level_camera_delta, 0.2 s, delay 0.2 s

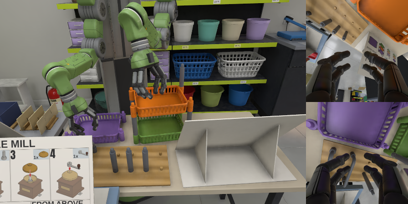R -290 502 665, 26 96 1, 89 -25 37, 34, tips 18 -25 146, 18 25 146, -18 25 147, -18 -25 147. L -9 314 615, 23 94 -26, 78 -1 63, 33, tips 18 24 147, 18 -25 147, -18 -25 147, -18 24 146. Base. Camera 613, -1 50 87, 100 3 0

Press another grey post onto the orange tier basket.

R500500500500500500501t500500500i500501500m500501500r500500500 L478582453499491501501i500500499m500500500r500500500 B500500500
